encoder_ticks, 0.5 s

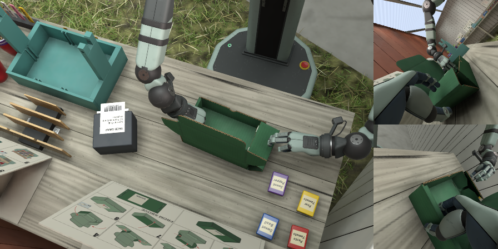R joints 108 -3 -2 66 -39 -38 -72, 548 -93 28, 3 -16 -99, -16 97 -17, 5, tips 13 27 104, 20 47 105, 5 43 104, -8 34 53. L joints 89 41 33 66 -53 -43 -78, 549 172 70, 14 -60 -79, -19 77 -61, 44, tips 12 -11 104, 20 -67 105, 6 -68 105, -8 -34 56. Torso joints 676. Base. Camera 920 149 1111, -30 -22 -93, -36 93 -10
3273,2018,2023,2796,1599,1618,1233,5,13,27,104,20,47,105,5,43,104,-8,34,53,3058,2518,2423,2800,1449,1560,1164,44,12,-11,104,20,-67,105,6,-68,105,-8,-34,56,676,0,0,2048

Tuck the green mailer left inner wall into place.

3272,2018,2023,2795,1600,1618,1233,0,14,45,97,18,37,101,4,37,100,-8,34,50,3041,2504,2443,2771,1446,1538,1175,44,12,-11,104,20,-68,105,5,-68,105,-8,-34,56,676,0,0,2048
